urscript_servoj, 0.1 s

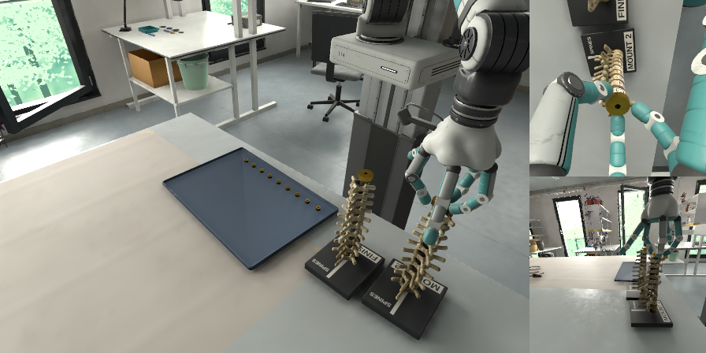R joints -50 49 68 0 63 -82, 487 519 255, 0 -1 -100, -67 74 0, 31, tips 0 -22 145, 112 -36 130, 15 20 146, -14 19 145, -108 -35 134. Torso joints 887. Base. Camera 974 721 626, -45 -68 -59, -83 56 -2
servoj([-0.8811, 0.8505, 1.1895, -0.0031, 1.1038, -1.4256])
rq_move(205)
set_thumb([0.000, -0.022, 0.145])
set_index([0.112, -0.036, 0.130])
set_middle([0.015, 0.020, 0.146])
set_ring([-0.014, 0.019, 0.145])
set_little([-0.108, -0.035, 0.134])
set_torso([0.887])
set_base([0.000, 0.000, 0.0000])

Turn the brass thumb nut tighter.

servoj([-0.8832, 0.8512, 1.1890, -0.0052, 1.1029, -1.8674])
rq_move(196)
set_thumb([0.000, -0.026, 0.147])
set_index([0.113, -0.037, 0.129])
set_middle([0.016, 0.021, 0.147])
set_ring([-0.016, 0.022, 0.147])
set_little([-0.114, -0.037, 0.128])
set_base([0.000, 0.000, -0.0002])
